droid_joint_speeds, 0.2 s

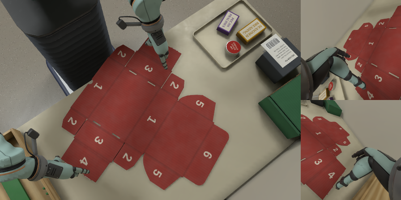R joints 54 42 -23 68 96 -86 15, 616 -241 135, -14 16 -98, 86 51 -4, 61, tips 13 -11 103, 13 89 104, 5 37 62. L joints 48 40 -31 118 85 -131 103, 482 160 171, -10 0 -99, -99 -3 10, 61, tips 13 11 103, 13 -89 104, 5 -37 62. Torso joints 277. Base. Camera 784 -84 966, -23 17 -96, 58 82 1

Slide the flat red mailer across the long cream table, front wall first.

[0.49, -0.32, -0.25, -0.25, -0.22, -0.41, -0.23, 0.24, 0.000, 0.000, 0.000, 0.000, 0.000, 0.000, 0.000, 0.000, 0.000, 0.00, 0.00, 0.00, 0.00, 0.00, 0.00, 0.00, 0.25, 0.000, 0.000, 0.000, 0.000, 0.000, 0.000, 0.000, 0.000, 0.000, 0.001, 0.000, 0.000, 0.00]
